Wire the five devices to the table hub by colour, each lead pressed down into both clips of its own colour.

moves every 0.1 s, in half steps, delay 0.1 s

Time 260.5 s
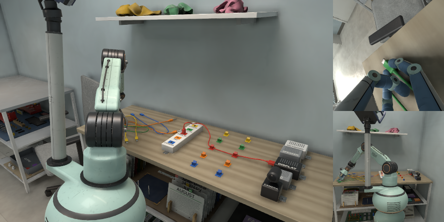C522 R386651592437576518573565480022t500529603i510502647m483506649e441547518

R500472500
R500466500
R500468500
R500478500
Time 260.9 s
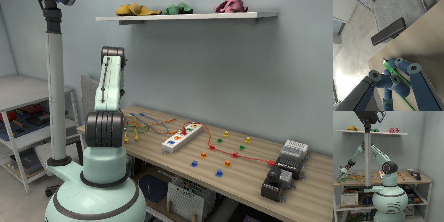C522 R386646592437576518573565480023t500529603i510502647m483507649e441544517

hold
hold
hold
Ri484495490m518493491
Ri484495489m519492489
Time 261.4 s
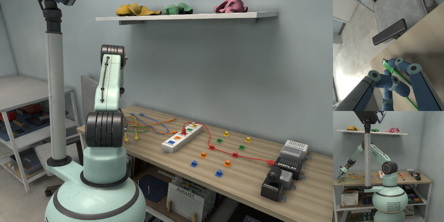C522 R386644592437576518573565480023t500529603i510502647m483507649e441542516

Ri484497490
Ri484501492m517494491
Ri483503493m516496493
hold
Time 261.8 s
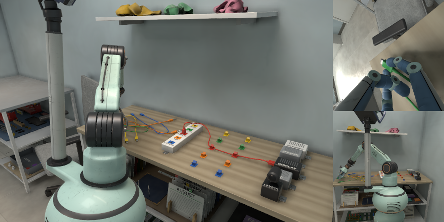C522 R386644592437576518573565480022t500529603i511497645m484504647e441542516

hold
hold
hold
R511478494500504500500
